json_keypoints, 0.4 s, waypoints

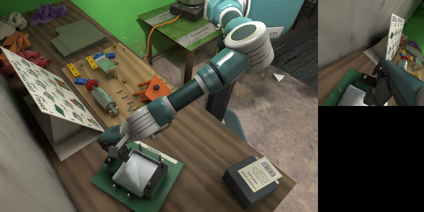R 486 -569 899, 17 -8 -98, -58 -81 -3, 21, tips 16 21 106, 16 73 108, 6 43 70, -10 41 60, -21 39 56. Base. Camera 838 -437 1556, -64 4 -77, 8 100 -2
{"arm": {"points": [466.3, -559.0, 1016.4, 498.4, -552.1, 899.1, 474.5, -585.9, 897.9], "thumb": [16.2, 21.4, 106.3], "index": [16.4, 72.8, 108.1], "middle": [6.4, 42.8, 70.0], "ring": [-9.8, 41.2, 60.2], "little": [-21.3, 39.2, 56.5]}, "base": [0.0, 0.0, 0.000]}

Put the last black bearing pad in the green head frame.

{"arm": {"points": [466.7, -558.6, 1045.9, 498.6, -551.9, 928.6, 474.9, -585.4, 927.4], "thumb": [15.6, 20.8, 106.3], "index": [16.1, 72.4, 108.0], "middle": [6.4, 43.9, 74.0], "ring": [-9.8, 40.3, 65.5], "little": [-21.4, 39.3, 59.4]}}
